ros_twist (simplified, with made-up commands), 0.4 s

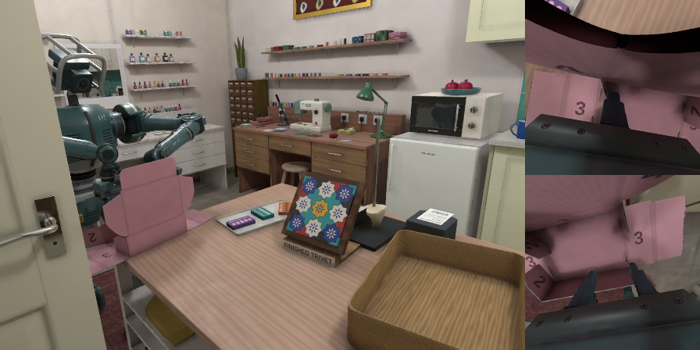R 451 -94 113, 5 -1 -100, 4 -100 1, 57. L 521 75 78, 39 -2 -92, -2 -100 2, 0. Base. Camera 1536 -593 557, -63 72 -29, 76 65 -4

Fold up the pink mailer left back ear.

right_twist: {linear: {x: -0.192, y: -0.115, z: 0.000}, angular: {x: 0.02, y: -0.08, z: 0.00}}
right_gripper: {position: 0.057}
left_twist: {linear: {x: 0.000, y: 0.000, z: 0.000}, angular: {x: 0.00, y: 0.00, z: 0.00}}
left_gripper: {position: 0.000}
cmd_vel: {linear: {x: 0.000, y: 0.000}, angular: {z: 0.000}}
